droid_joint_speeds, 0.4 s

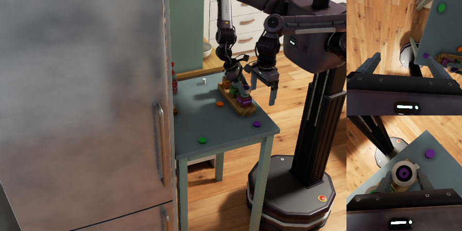R joints 116 39 -132 116 -44 37 -151, 349 -94 1005, -39 35 -85, 67 74 0, 56. L joints 145 33 -134 100 -75 41 145, 488 216 1195, 0 0 -100, 0 -100 0, 110. Torso joints 801. Base. Camera 1314 1222 2058, -32 -73 -60, -91 42 -3

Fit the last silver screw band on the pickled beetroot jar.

[-0.02, -0.01, -0.01, -0.01, 0.01, -0.01, -0.01, 0.58, 0.00, 0.00, 0.00, 0.00, 0.00, 0.00, 0.00, 0.00, 0.000, 0.000, 0.000, 0.000]
